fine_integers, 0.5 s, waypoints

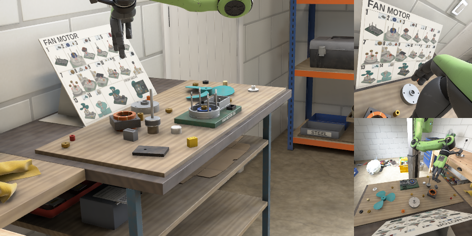R 466 -540 243, -2 -3 -100, -4 -100 3, 90, tips 14 -6 125, 24 99 125, 6 100 125, -10 41 66. Base. Camera 639 963 491, -20 -94 -29, -97 22 -4
46566,-53966,24328,31087,-678,-273,9010,1446,-560,12480,2350,9943,12532,648,9957,12534,-1003,4060,6605,0,0,0

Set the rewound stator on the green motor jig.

46569,-53952,8206,31241,431,-143,8978,1452,-503,12477,2405,9917,12477,645,10009,12503,-1002,3998,6527,-2,0,-6
